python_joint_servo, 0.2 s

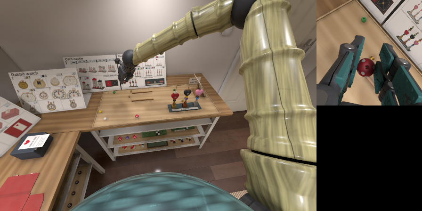R joints 126 13 51 99 90 30 53, 832 142 227, 50 37 -78, 60 -80 0, 26. Torso joints 576. Base. Head -7 45. Camera 131 -10 651, 70 -9 -71, -12 -99 0
arm.servo_j([2.194, 0.231, 0.882, 1.725, 1.576, 0.515, 0.921])
arm.gripper.move(0.026)
torso.move(0.576)
base.move(0.000, 0.000, 0.000)
head.move(-0.123, 0.786)

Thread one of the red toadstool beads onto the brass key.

arm.servo_j([2.268, 0.322, 0.862, 1.843, 1.578, 0.521, 0.928])
arm.gripper.move(0.020)
base.move(0.000, 0.000, -0.001)
